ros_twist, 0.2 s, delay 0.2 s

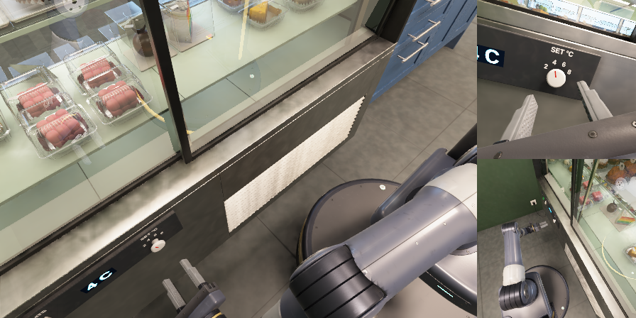R 581 -319 519, 0 -100 0, -86 0 51, 58. Camera 556 -81 1235, -34 -46 -82, -77 64 -3

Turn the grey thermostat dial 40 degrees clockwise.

twist: {linear: {x: -0.001, y: -0.144, z: -0.014}, angular: {x: 0.00, y: 0.00, z: 0.00}}
gripper: {position: 0.058}
